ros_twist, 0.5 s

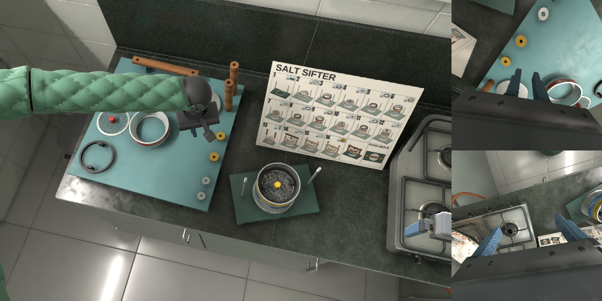R 548 -423 304, 0 0 -100, 0 100 0, 110. L 740 178 158, 0 -1 -100, -44 90 -1, 24. Camera 333 3 1088, 37 9 -93, 24 -97 0

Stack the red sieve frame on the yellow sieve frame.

right_twist: {linear: {x: 0.000, y: 0.000, z: 0.000}, angular: {x: 0.00, y: 0.00, z: 0.00}}
right_gripper: {position: 0.110}
left_twist: {linear: {x: 0.070, y: 0.202, z: -0.051}, angular: {x: 0.01, y: -0.01, z: 0.05}}
left_gripper: {position: 0.024}
